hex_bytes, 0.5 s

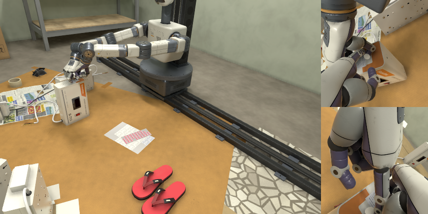R -518 671 1266, -1 100 -7, -24 -7 -97, 28, tips 16 17 107, 16 76 108, 6 44 74, -10 40 66, -22 39 59. L -428 644 1242, 20 97 -9, 88 -22 -41, 0, tips 33 -78 95, 27 -143 97, 5 -40 64, -10 -38 59, -22 -38 55. Base. Camera 962, 4 55 84, 100 -7 0

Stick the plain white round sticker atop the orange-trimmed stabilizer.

800800800800800800B658008008008008008008008008008008008008008008007F7826830800800800FF2800800800800800800800800800800800800800800800800800800
